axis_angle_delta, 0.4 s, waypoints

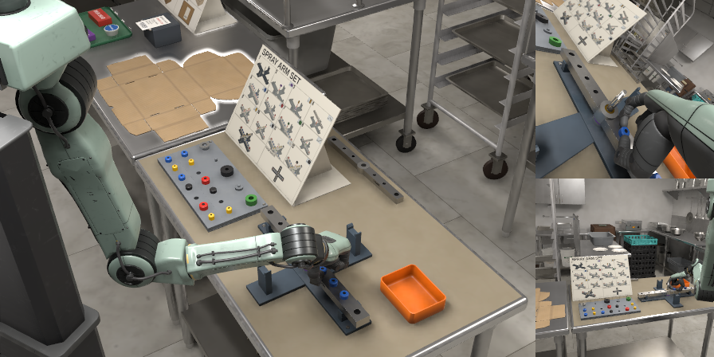R 417 -350 45, 7 -1 -100, 100 -6 7, 4, tips 22 40 126, 35 71 130, 8 54 76, -13 52 67. Base. Camera -636 -864 1265, 66 42 -62, 50 -86 -4

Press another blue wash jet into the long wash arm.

position: 0.0 0.3 -0.8; rotation: 0.43 0.74 0.52 0.4; gripper: 0.0; thumb: 0.3 1.7 -0.8; index: -0.7 -1.5 -0.8; middle: 0.0 -0.1 0.1; ring: 0.0 0.0 0.0
base: 0.0 0.0 0.0
